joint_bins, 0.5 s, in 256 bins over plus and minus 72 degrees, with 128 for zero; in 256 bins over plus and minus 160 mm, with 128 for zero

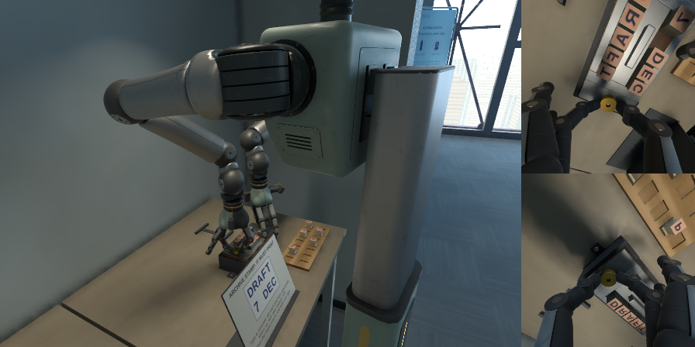R joints 69 28 -108 112 -71 -27 18, 354 -104 864, -1 0 -100, -90 43 1, 20, tips 0 -20 144, 23 78 145, 0 18 146, -23 78 145. L joints 86 10 -131 116 -53 -21 -136, 318 63 864, 0 0 -100, -84 -55 0, 20, tips 0 20 144, 23 -83 143, 0 -18 146, -23 -85 142. Torso joints 872. Base. Camera -237 598 1423, 59 -71 -37, -77 -63 -3

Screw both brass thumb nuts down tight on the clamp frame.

132 126 123 129 132 130 97 46 128 119 131 128 128 128 128 142 133 128 128 128 125 131 133 129 122 127 162 46 128 136 131 128 127 127 128 115 133 128 128 128 127 128 128 128
